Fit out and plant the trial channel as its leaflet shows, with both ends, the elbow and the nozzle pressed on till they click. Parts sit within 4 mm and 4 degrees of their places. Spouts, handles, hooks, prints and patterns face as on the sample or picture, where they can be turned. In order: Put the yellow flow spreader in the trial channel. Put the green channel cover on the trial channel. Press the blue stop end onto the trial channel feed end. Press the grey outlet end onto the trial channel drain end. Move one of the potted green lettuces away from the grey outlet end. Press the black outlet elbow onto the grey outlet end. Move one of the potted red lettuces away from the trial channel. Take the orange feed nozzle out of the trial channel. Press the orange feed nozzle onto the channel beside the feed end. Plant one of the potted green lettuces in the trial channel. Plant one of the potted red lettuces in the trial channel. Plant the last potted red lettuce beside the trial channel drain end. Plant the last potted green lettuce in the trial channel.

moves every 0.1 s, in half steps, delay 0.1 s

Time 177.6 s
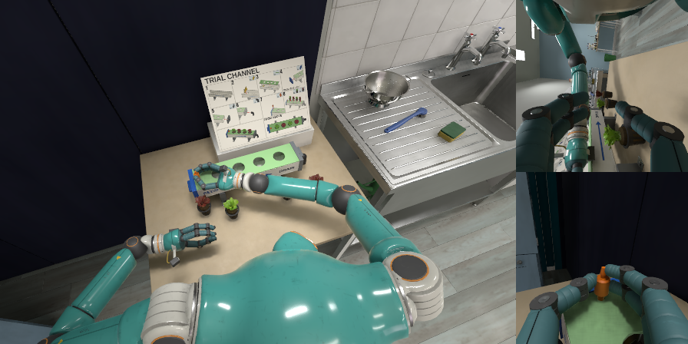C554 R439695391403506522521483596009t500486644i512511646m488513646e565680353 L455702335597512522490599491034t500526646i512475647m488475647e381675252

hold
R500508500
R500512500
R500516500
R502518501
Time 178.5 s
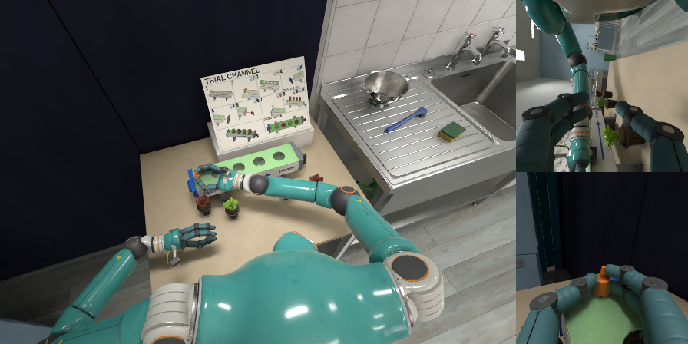C554 R439697391403505522521483596009t500487644i512511646m488514646e565681352 L455702335597512522490599491034t500526646i512475647m488475647e381675252

R502532501
R502534501t500536475m500468482
R502538501
R500536500
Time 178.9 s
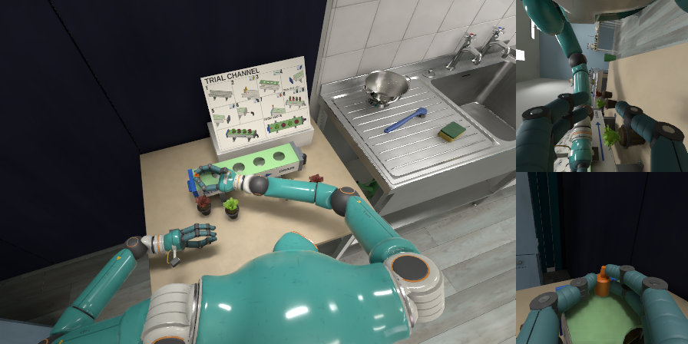C554 R439698391403505522521483596009t500487644i512511646m488514646e564681352 L455702335597512522490599491034t500526646i512475647m488475647e381675252

R500540500
R500544500
R502548501
R502552501
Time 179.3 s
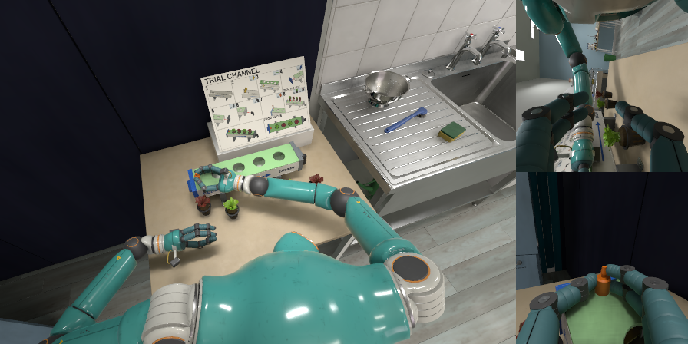C554 R439698391402504522521483596009t500487643i512512646m488514646e564682352 L455702335597512522490599491034t500526646i512475647m488475647e381675252

R498502503500500500500 L498502503
R499502502498500496500
R499504502
hold
hold
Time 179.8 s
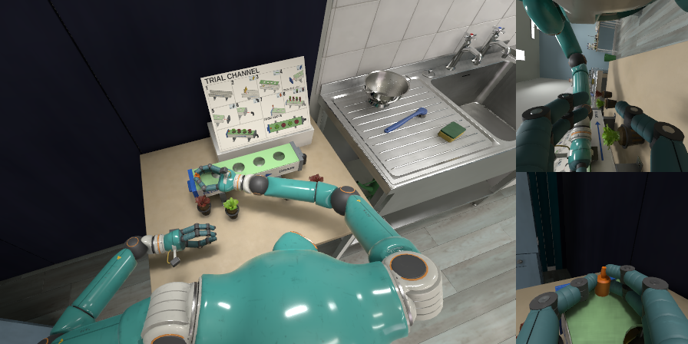C554 R439698391403506522521483596009t500487643i512511646m488514646e565681353 L455702335597512522490599491034t500526646i512475647m488475647e381675252

hold
R500504500500500497500
R500502500
R500500500
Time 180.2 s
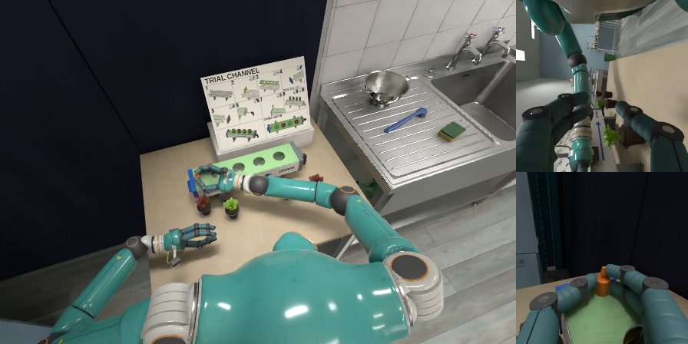C554 R439698391403506522521483596009t500487643i512511646m488514646e565681353 L455702335597512522490599491034t500526646i512475647m488475647e381675252

R500498500
hold
hold
hold
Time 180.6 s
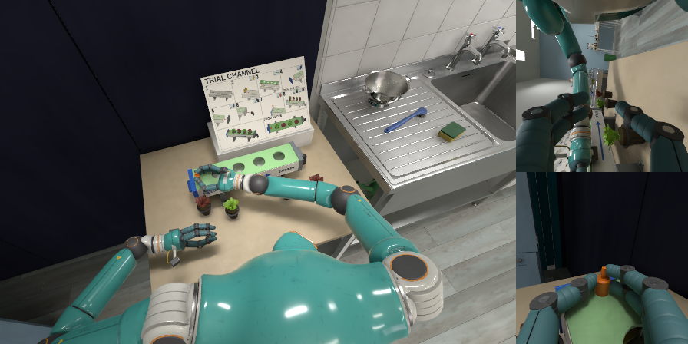C554 R439698391403507522521483596009t500487643i512511646m488514646e565681353 L455702335597512522490599491034t500526646i512475647m488475647e381675252

R501500498t500520490i500483493m500483493 L502502507504504508500t500507500i500492500m500493500
R503500500t500501500i500499500m500499500 L503502515509510517500t500515500i500485500m500485500
Rt500499500i500501500m500501500 L504502521513514523500
Rt500498500i500503500m500502500 L505504522514516527500t500509499
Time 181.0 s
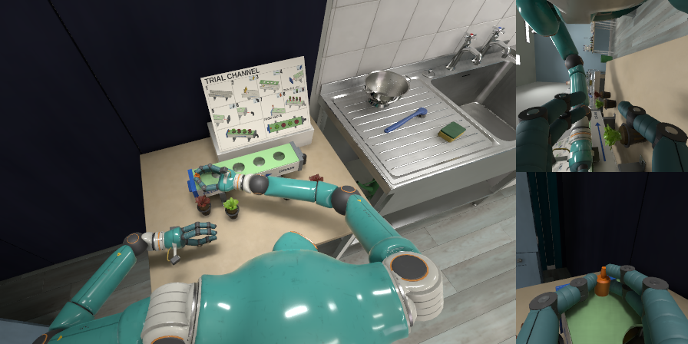C554 R439698391403507522521483596011t500486644i512512646m488515647e565681353 L455702337597517519483598495047t500532646i512469647m488468647e380673255

Rt500498499i500503499m500503499 L505502522516516528500
R504500498t500492500i500511500m500508500 L507502521518516529500
R519494495t500489501m500508500 L507502521518516529500
R537488492t500493501 L507502523516514528500
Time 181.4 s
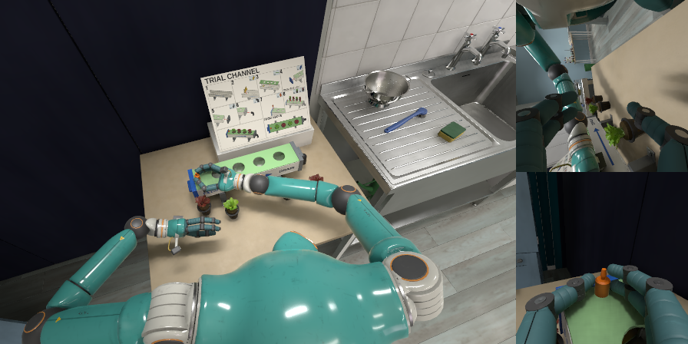C554 R439697391403507522520483596019t500481644i512517646m488519646e566680353 L456703341593535511464593509064t500541645i512461647m488460647e376668266

R561482482t500497501i500504500 L507500523516514528500
R579482471 L508500522518516529500
R593486464 L508500522518516529500
R594490460 L508500522516514528500
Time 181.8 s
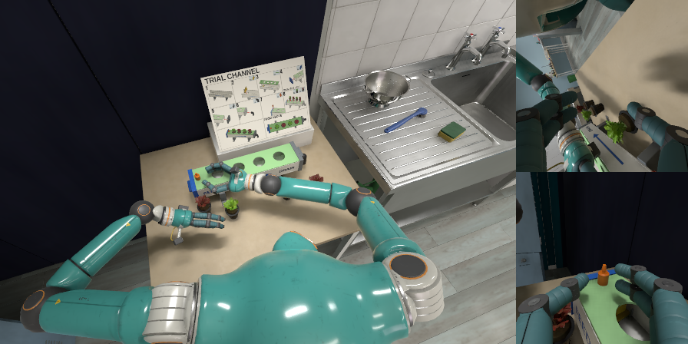C554 R452694387403507522521483596033t500474645i512525646m488525647e580683351 L457703346584553506447581526064t500541645i512461647m488460647e375662276

R592494456 L507498521517514527500
R591498453 L507498521519516528500
R594500452 L509498520518516529500
R591498450 L509498520516514528500
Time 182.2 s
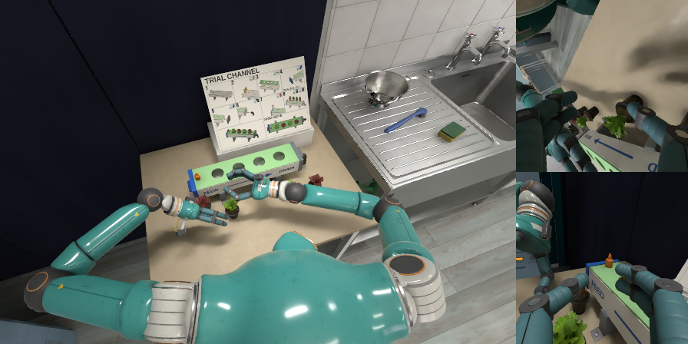C554 R472692377403507522521483596034t500474645i512525646m488525647e601687344 L459703351572569506435563542064t500541645i512461647m488460647e375658286

R590498449 L507496521516514528500
R588500447 L507496521518514529500
R589500446 L508494522518514529500
R589502446 L509492520519514528500
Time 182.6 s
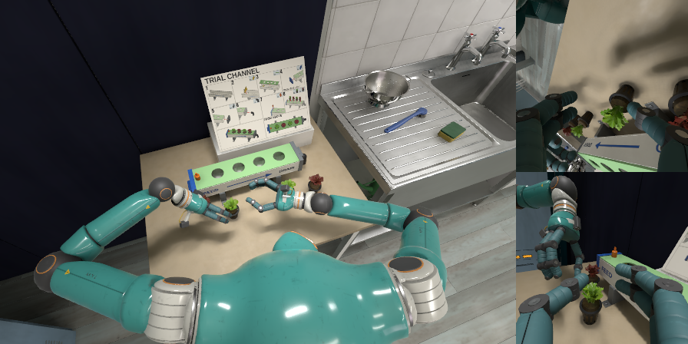C554 R492692366403507522521484596034t500474645i512525646m488525647e621686332 L460703356556583508429542556064t500541645i512461647m488460647e377657295

R589504446 L507492521519514528500
R589506446 L505492519518514529500
R585510448 L506494518516512528500
R580514451 L509500517517512527500
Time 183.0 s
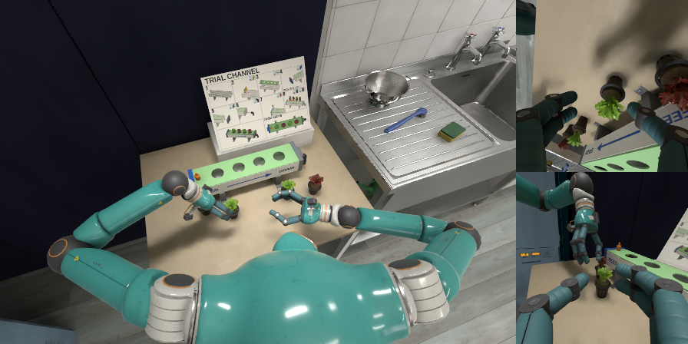C554 R512693354403507522521484596034t500474645i512525646m488525647e639676318 L461701360538591515429519568064t500541645i512461647m488460647e381656305

R567512461 L509508517514510521500
R549510470 L509514515509506515500
R525506484 L507512508505504507500
R507502495
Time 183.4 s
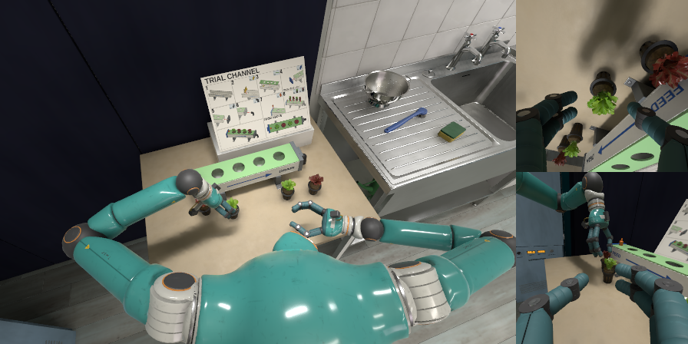C554 R527695345403507522521484597034t500474645i512525646m488525647e648664307 L463702364524594522432500574064t500541645i512461647m488460647e385658313

R500500500
hold
hold
hold
L503518505
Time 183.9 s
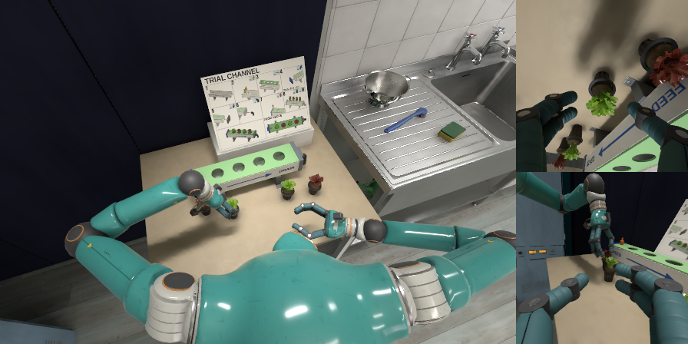C554 R528695344403507522520484597034t500474645i512525646m488525647e649663306 L463703364524594522433499574064t500541645i512461647m488460647e385658314

L510536510
L514548514
L516548515
L514542511
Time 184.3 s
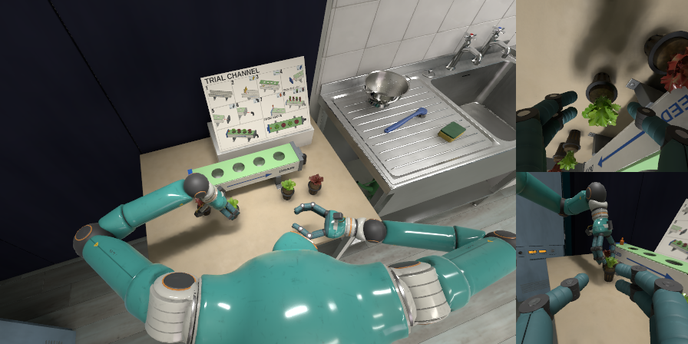C554 R528695345403507522520484597034t500474645i512525646m488525647e649663306 L465711367524595522433499574064t500541645i512461647m488460647e387663315

L509528507
L505516504
hold
hold
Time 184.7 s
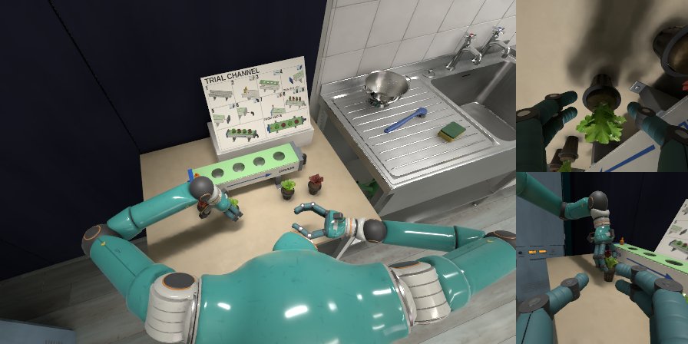C554 R528695345403507522520484597034t500474645i512525646m488525647e649663306 L467716368524594522433499574064t500541645i512461647m488460647e390667316

hold
Lt500491500i500508500m500508500
Lt500488500i500512500m500512500
Lt500488500i500512500m500512500
Lt500488500i500512500m500513500
Lt500488500i500512500m500512500
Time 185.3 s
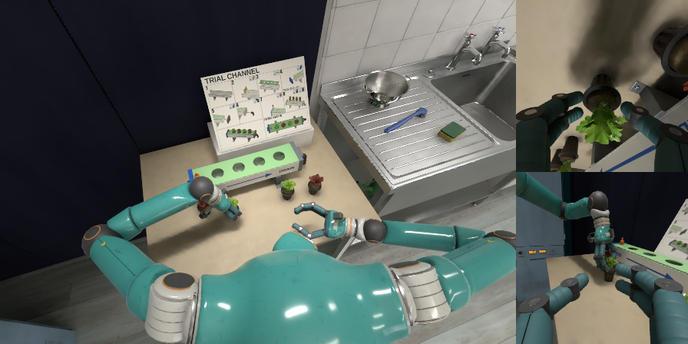C554 R528695345403507522520484597034t500474645i512525646m488525647e649663306 L467716368524594522433499574044t500531645i512470647m488470647e390667316

Lt500497499i500503499m500503499
Lt500498499i500503499m500500499
Li500503498
L500490500t500496499i500505499m500503499
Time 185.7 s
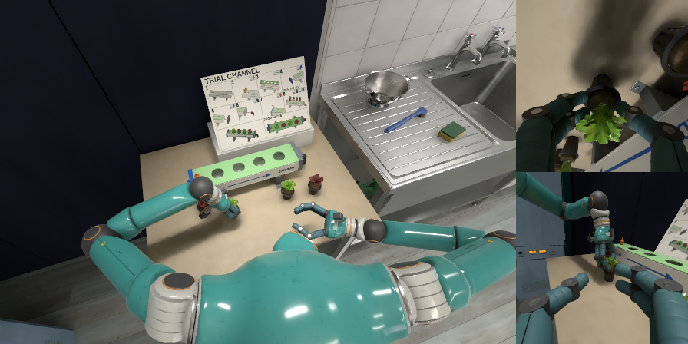C554 R528695344403507522520484597034t500474645i512525646m488525647e649663306 L467716368524594522433499574033t500526645i512474647m488477647e390667316

L500472500
L499448504499494502500
L498428509499486504500
L496416512501480506500
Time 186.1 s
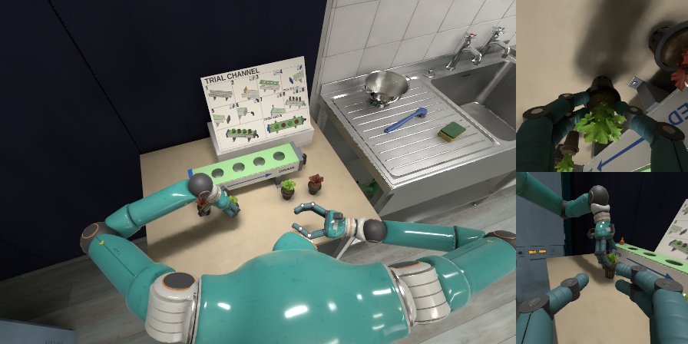C554 R528695345403507522520484597034t500474645i512525646m488525647e649663306 L467710368523595522432499573031t500525645i512476647m488477646e390664318

L493410515499478507500
L490410525498476506500
L484416539498476503500
L476428555497478500500
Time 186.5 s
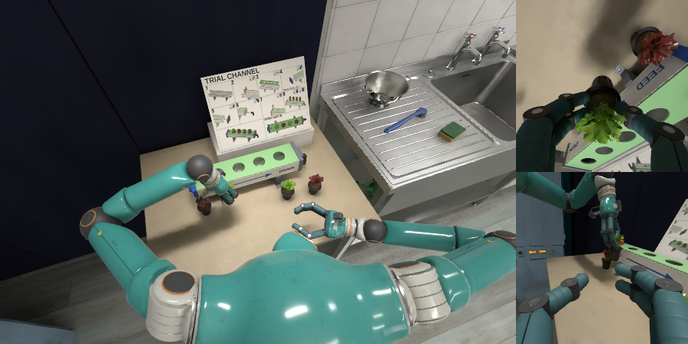C554 R528695345403507522520484597034t500474645i512525646m488525647e649663306 L465691372515596525421497561031t500525645i512476647m488477646e392655325

L469446570497480500500
L466468578498482499500
L466486581500484497500
L471504569500488497500
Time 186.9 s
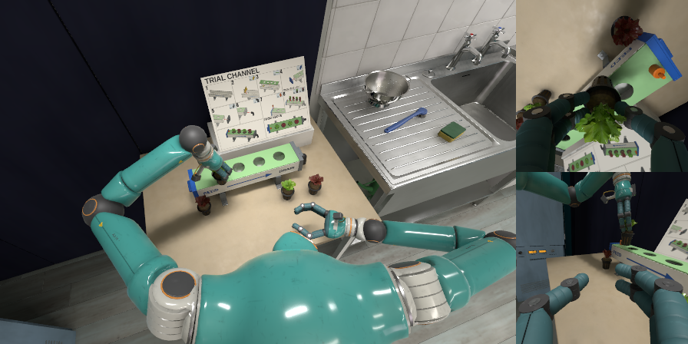C554 R528695345403507522520484597034t500474645i512525646m488525647e649663306 L459679386512596525412498548031t500525645i512476647m488477646e396649330

L478518549
L488522528500498500500
L494512511
hold
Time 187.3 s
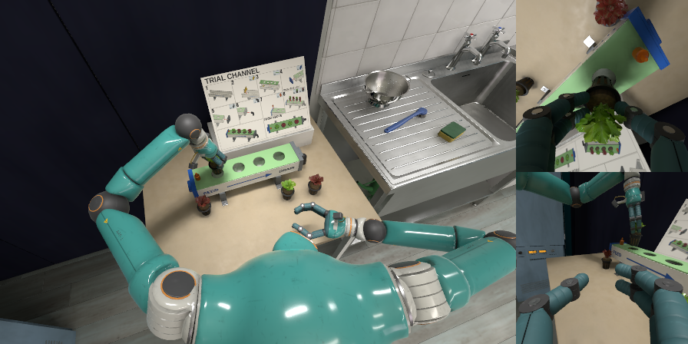C554 R528695345403507522520484597034t500474645i512525646m488525647e649663306 L454681397512596525410500543031t500525645i512476647m488477646e398650332

hold
L498512499503498500500
L497524498
L498532496
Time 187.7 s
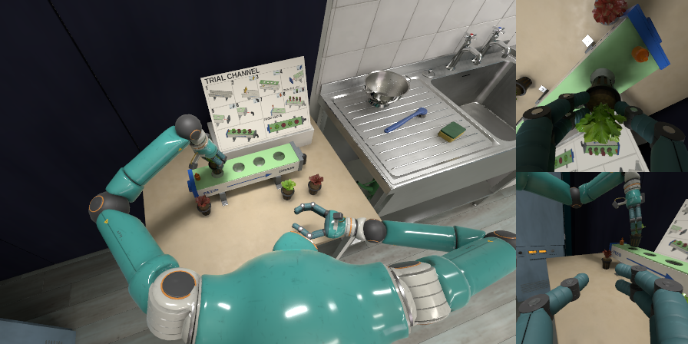C554 R528695345403507522520484597034t500474645i512525646m488525647e649663306 L454682397512596526410500543031t500525645i512476647m488477646e398650332

L500538497
L500540500
L500538500
L500530500
